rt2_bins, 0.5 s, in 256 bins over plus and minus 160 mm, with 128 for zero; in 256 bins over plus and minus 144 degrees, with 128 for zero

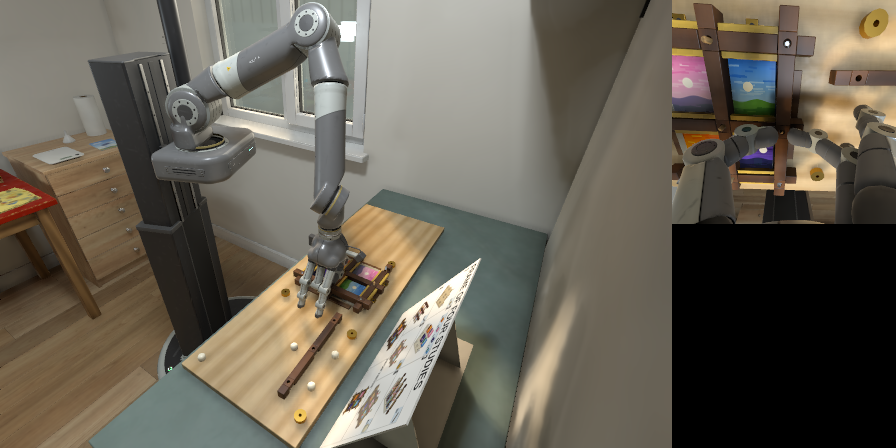R 475 -169 56, 0 -1 -100, -37 -93 1, 10, tips 0 -20 158, 30 99 175, 0 14 160, -30 95 176. Base. Camera 622 -885 729, -15 83 -54, 98 19 1

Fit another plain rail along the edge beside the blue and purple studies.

0 128 128 123 128 128 128 255 128 128 128 128 128 128 128 128 128 128 128 128 128 128 128
